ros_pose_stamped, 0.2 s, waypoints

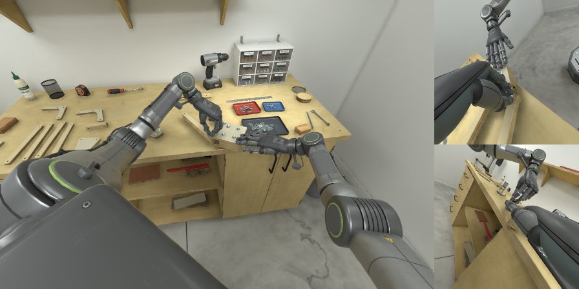R 682 244 911, -3 39 -92, -10 92 39, 27, tips 66 123 89, 30 164 123, 5 171 131, -20 166 123, -47 145 104. L 641 468 976, 0 0 -100, -38 92 0, 0, tips 19 -47 148, 28 -64 149, 7 -64 148, -12 -49 68, -26 -48 61. Camera 121 52 1545, 58 42 -70, 59 -81 0
right_pose: {position: {x: 0.6817, y: 0.2441, z: 0.9109}, orientation: {x: 0.050, y: -0.979, z: -0.198, w: 0.006}}
right_gripper: {position: 0.0268}
right_thumb: {thumb_x: 0.0664, thumb_y: 0.1231, thumb_z: 0.0891}
right_index: {index_x: 0.0300, index_y: 0.1642, index_z: 0.1232}
right_middle: {middle_x: 0.0051, middle_y: 0.1714, middle_z: 0.1313}
right_ring: {ring_x: -0.0198, ring_y: 0.1659, ring_z: 0.1229}
right_little: {little_x: -0.0471, little_y: 0.1447, little_z: 0.1037}
left_pose: {position: {x: 0.6410, y: 0.4680, z: 0.9764}, orientation: {x: -0.196, y: 0.981, z: 0.002, w: 0.001}}
left_gripper: {position: 0.0000}
left_thumb: {thumb_x: 0.0190, thumb_y: -0.0468, thumb_z: 0.1477}
left_index: {index_x: 0.0283, index_y: -0.0641, index_z: 0.1486}
left_middle: {middle_x: 0.0067, middle_y: -0.0643, middle_z: 0.1481}
left_ring: {ring_x: -0.0121, ring_y: -0.0490, ring_z: 0.0677}
left_little: {little_x: -0.0256, little_y: -0.0484, little_z: 0.0614}

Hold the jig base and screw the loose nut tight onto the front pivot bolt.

right_pose: {position: {x: 0.6810, y: 0.2431, z: 0.9062}, orientation: {x: 0.050, y: -0.982, z: -0.185, w: 0.009}}
right_gripper: {position: 0.0122}
right_index: {index_x: 0.0303, index_y: 0.1650, index_z: 0.1223}
right_middle: {middle_x: 0.0061, middle_y: 0.1634, middle_z: 0.1383}
right_ring: {ring_x: -0.0195, ring_y: 0.1656, ring_z: 0.1229}
right_little: {little_x: -0.0472, little_y: 0.1450, little_z: 0.1039}
left_pose: {position: {x: 0.6428, y: 0.4669, z: 0.9768}, orientation: {x: 0.012, y: 1.000, z: 0.001, w: 0.001}}
left_thumb: {thumb_x: 0.0170, thumb_y: -0.0586, thumb_z: 0.1437}
left_index: {index_x: 0.0269, index_y: -0.0588, index_z: 0.1466}
left_middle: {middle_x: 0.0068, middle_y: -0.0610, middle_z: 0.1468}
left_ring: {ring_x: -0.0120, ring_y: -0.0510, ring_z: 0.0670}
left_little: {little_x: -0.0256, little_y: -0.0493, little_z: 0.0606}
